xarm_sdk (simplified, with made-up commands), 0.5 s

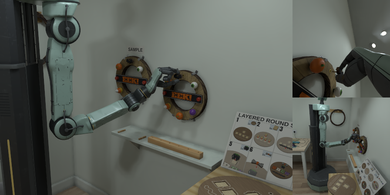R 554 258 363, 97 26 -1, 1 0 100, 9, tips 20 36 149, 21 76 150, 8 53 80, -14 50 71. Camera 500 -1134 566, -7 97 -22, 100 7 1
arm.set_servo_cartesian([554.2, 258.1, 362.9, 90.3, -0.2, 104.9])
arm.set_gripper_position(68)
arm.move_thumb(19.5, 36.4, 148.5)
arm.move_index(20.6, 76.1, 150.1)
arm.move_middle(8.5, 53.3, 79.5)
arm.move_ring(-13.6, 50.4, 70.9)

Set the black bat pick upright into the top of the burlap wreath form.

arm.set_servo_cartesian([556.3, 263.2, 363.9, 92.6, -4.4, 105.3])
arm.set_gripper_position(0)
arm.move_thumb(20.3, 40.6, 147.5)
arm.move_index(21.6, 71.1, 149.1)
arm.move_middle(8.5, 53.3, 80.5)
arm.move_ring(-13.6, 50.4, 71.9)
